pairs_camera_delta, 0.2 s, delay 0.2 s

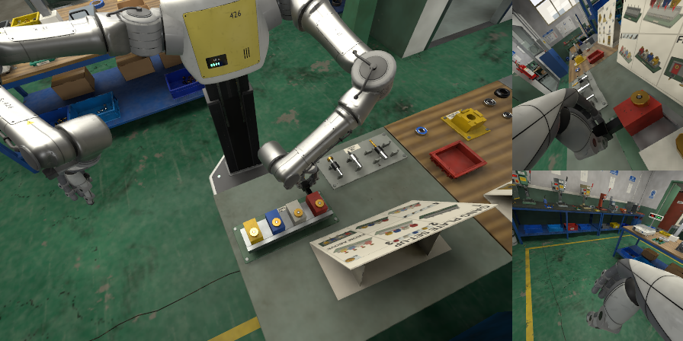R -458 70 661, -3 81 58, -88 -30 37, 33, tips 15 26 134, 26 75 135, 7 75 135, -11 43 71. L 178 48 909, 11 58 81, -91 38 -15, 20, tips 16 -32 134, 26 -68 135, 7 -69 135, -11 -46 60. Base. Camera 880, -9 -54 -84

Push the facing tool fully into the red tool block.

R: position x=+0 y=+0 z=+0 grip=+1 thumb thumb_x=+0 thumb_y=+0 thumb_z=+0 middle middle_x=+0 middle_y=+0 middle_z=+0 ring ring_x=+0 ring_y=+0 ring_z=+0 | L: position x=+2 y=+2 z=-2 rotation rx=-0.1 ry=+0.0 rz=+0.0 grip=-15 thumb thumb_x=+0 thumb_y=-33 thumb_z=-14 index index_x=-3 index_y=+18 index_z=-7 middle middle_x=-1 middle_y=+16 middle_z=-7 ring ring_x=+0 ring_y=+0 ring_z=+0 | base forward=+0 left=+0 turn_left=+0.0
